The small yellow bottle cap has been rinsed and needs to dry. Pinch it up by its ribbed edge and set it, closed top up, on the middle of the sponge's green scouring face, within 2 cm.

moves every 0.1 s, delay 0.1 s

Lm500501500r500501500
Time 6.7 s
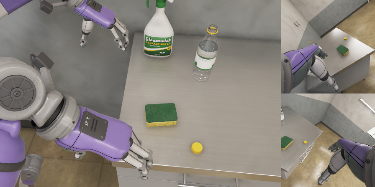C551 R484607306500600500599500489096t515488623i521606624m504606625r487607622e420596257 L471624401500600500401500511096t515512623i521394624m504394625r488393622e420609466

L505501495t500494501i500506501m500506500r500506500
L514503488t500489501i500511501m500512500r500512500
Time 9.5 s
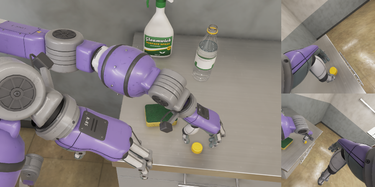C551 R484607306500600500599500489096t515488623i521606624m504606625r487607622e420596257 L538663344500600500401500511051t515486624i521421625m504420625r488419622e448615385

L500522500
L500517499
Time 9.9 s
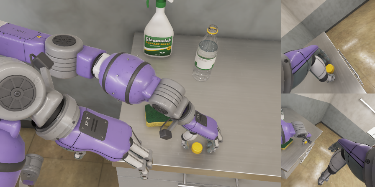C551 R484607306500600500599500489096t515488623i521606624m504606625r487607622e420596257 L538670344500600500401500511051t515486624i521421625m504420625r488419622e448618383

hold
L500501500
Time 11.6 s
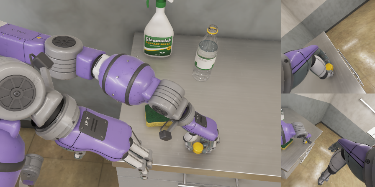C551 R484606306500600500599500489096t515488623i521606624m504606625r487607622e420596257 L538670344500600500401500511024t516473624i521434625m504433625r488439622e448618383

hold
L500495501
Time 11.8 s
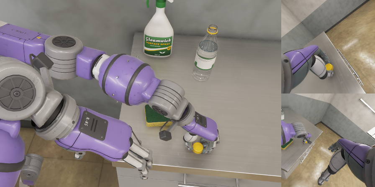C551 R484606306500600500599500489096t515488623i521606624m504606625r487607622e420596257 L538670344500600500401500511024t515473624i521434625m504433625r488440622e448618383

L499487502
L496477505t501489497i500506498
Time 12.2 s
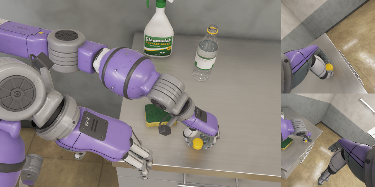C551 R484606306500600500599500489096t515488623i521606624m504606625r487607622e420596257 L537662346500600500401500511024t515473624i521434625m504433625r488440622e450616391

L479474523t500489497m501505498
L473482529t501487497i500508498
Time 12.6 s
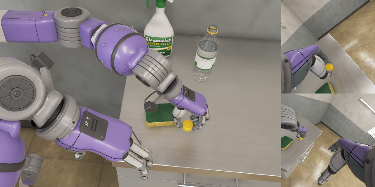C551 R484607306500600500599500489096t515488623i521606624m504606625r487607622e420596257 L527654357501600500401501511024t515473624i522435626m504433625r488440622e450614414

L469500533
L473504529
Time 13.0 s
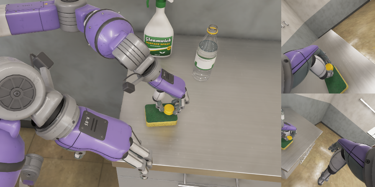C551 R484606306500600500599500489096t515488623i521606624m504606625r487607622e420596257 L517654368501600500401501511024t515473624i522435626m504433625r488440622e447616429

L491511510t501489498i499507498
L496508504t501491498i499505498m500505499
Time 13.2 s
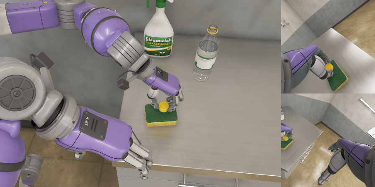C551 R484606306500600500599500489096t515488623i521606624m504606625r487607622e420596257 L514657371501600500401501511024t515473624i522435626m504433625r488440622e445618434

hold
L500500500m500504499
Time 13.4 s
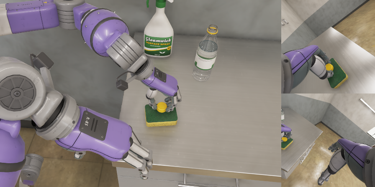C551 R484607306500600500599500489096t515488623i521606624m504606625r487607622e420596257 L513658372500600500401500511024t516474624i521435625m504434626r488440622e444619435

hold
L500501500
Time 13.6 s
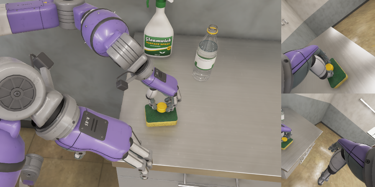C551 R484606306500600500599500489096t515488623i521606624m504606625r487607622e420596257 L513658372500600500401500511024t516474624i521435625m504434626r488440622e444619435

L501505500
L500509500e500501500
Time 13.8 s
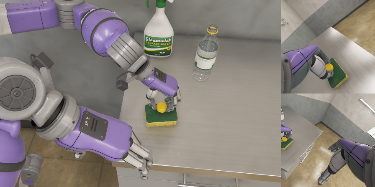C551 R484606306500600500599500489096t515488623i521606624m504606625r487607622e420596257 L513659372500600500401500511024t516474624i521435625m504434626r488440622e444619435

L500509500
L500507501
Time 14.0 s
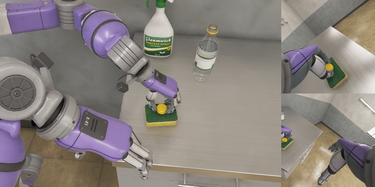C551 R484606306500600500599500489096t515488623i521606624m504606625r487607622e420596257 L513661372500600500401500511024t516474624i521435625m504434626r488440622e444619435

L500505500
L500503500
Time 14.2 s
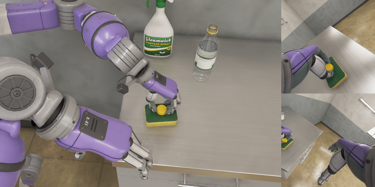C551 R484607306500600500599500489096t515488623i521606624m504606625r487607622e420596257 L513662372500600500401500511024t516474624i521435625m504434626r488440622e444620435

hold
hold
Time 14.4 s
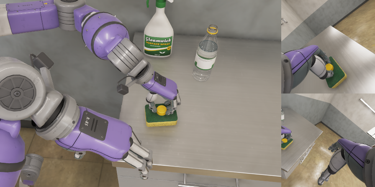C551 R484607306500600500599500489096t515488623i521606624m504606625r487607622e420596257 L513662372500600500401500511024t516474624i521435625m504434626r488440622e444620435

hold
Lt500495499i500502500m500502499
Lt499500500i500501500m500501500
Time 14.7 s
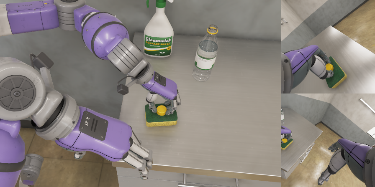C551 R484607306500600500599500489096t515488623i521606624m504606625r487607622e420596257 L513662372500600500401500511025t516474624i521435625m504434626r488440622e444620435

Lt500501500i500499500m500499500r500499500
Lt500502500i500498500m500498500r500498500
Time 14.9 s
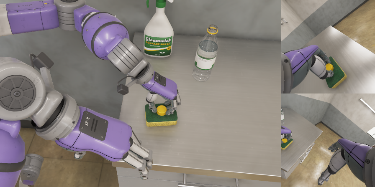C551 R484607306500600500599500489096t515488623i521606624m504606625r487607622e420596257 L513662372500600500401500511026t516474624i521434626m503433626r488440622e444620435

Lt500502500i500497500m500497500r500497500
Lt500502500i500497500m500497500r500496500
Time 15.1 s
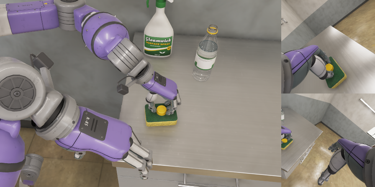C551 R484607306500600500599500489096t515488623i521606624m504606625r487607622e420596257 L513662372500600500401500511028t515476624i521433625m503432626r488439622e444620435

Lt500507500i500492500m500492500r500490500
Lt500508500i500492500m500492500r500489500
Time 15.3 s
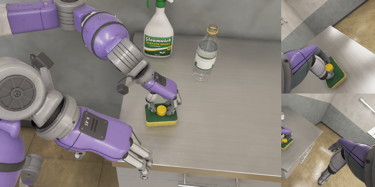C551 R484607306500600500599500489096t515488623i521606624m504606625r487607622e420596257 L513662372500600500401500511032t515477624i521430625m503429626r488435622e444620435

Lt500506500i500494500r500489500
Li500497500r500493500
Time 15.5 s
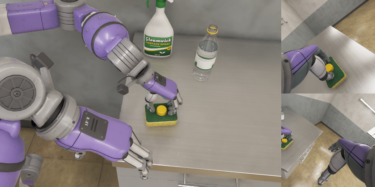C551 R484607306500600500599500489096t515488623i521606624m504606625r487607622e420596257 L513662372500600500401500511044t515483624i521424626m503423626r488427622e444620435

Lr500496500
hold
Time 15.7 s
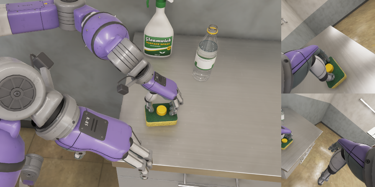C551 R484607306500600500599500489096t515488623i521606624m504606625r487607622e420596257 L513662372500600500401500511047t515484624i521423626m503422626r488423622e444620435

L500498500
L500494500
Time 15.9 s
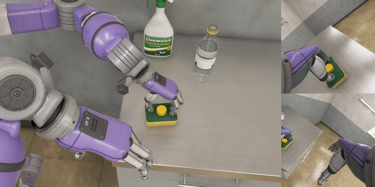C551 R484607306500600500599500489096t515488623i521606624m504606625r487607622e420596257 L513662372500600500401500511047t515484624i521422626m503422626r488422622e444620435

L499486500
L497478501
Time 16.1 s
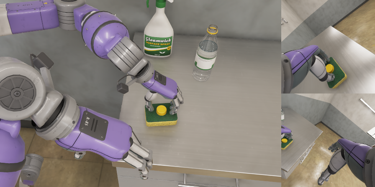C551 R484607306500600500599500489096t515488623i521606624m504606625r487607622e420596257 L513659372500600500401500511047t515485624i521422626m503422626r488422622e444619435

L494471502
L490465502
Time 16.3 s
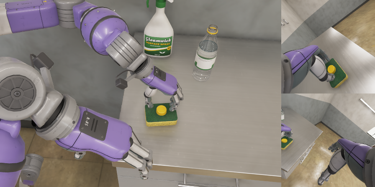C551 R484607306500600500599500489096t515488623i521606624m504606625r487607622e420596257 L513655372500600500401500511047t515485624i521422626m503422626r488422622e444618436

L484464503e498481507
L478466504
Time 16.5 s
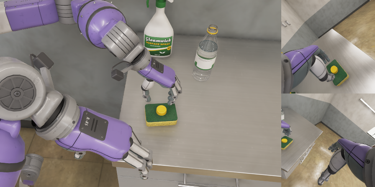C551 R484607306500600500599500489096t515488623i521606624m504606625r487607622e420596257 L510648373500600500401500511047t515485624i521422626m503422626r488422622e444615437

L476473506
L478480505
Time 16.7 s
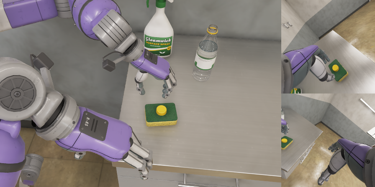C551 R484606306500600500599500489096t515488623i521606624m504606625r487607622e420596257 L504640374501600500401501511047t515485624i521422626m503422626r488422622e442610440

L484489503
L492495501
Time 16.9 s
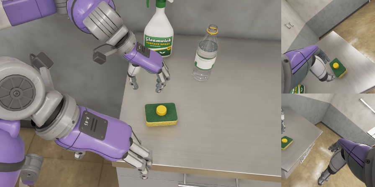C551 R484606306500600500599500489096t515488623i521606624m504606625r487607622e420596257 L500637375500600500401500511047t515485624i521422626m503422626r488422622e441609442

hold
hold
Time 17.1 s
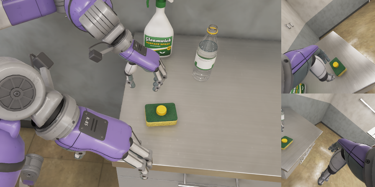C551 R484606306500600500599500489096t515488623i521606624m504606625r487607622e420596257 L500637375500600500401500511047t515485624i521422626m503422626r488422622e441609442

hold
hold
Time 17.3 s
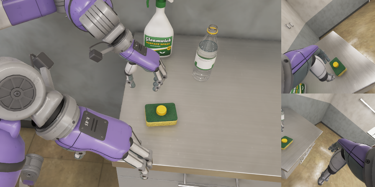C551 R484607306500600500599500489096t515488623i521606624m504606625r487607622e420596257 L500637375500600500401500511047t515485624i521422626m503422626r488422622e441609442

hold
hold
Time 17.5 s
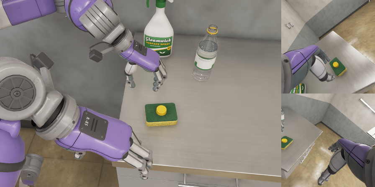C551 R484607306500600500599500489096t515488623i521606624m504606625r487607622e420596257 L500637375500600500401500511047t515485624i521422626m503422626r488422622e441609442

hold
hold
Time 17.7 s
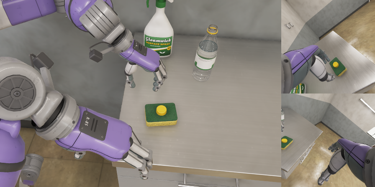C551 R484607306500600500599500489096t515488623i521606624m504606625r487607622e420596257 L500637375500600500401500511047t515485624i521422626m503422626r488422622e441609442

done
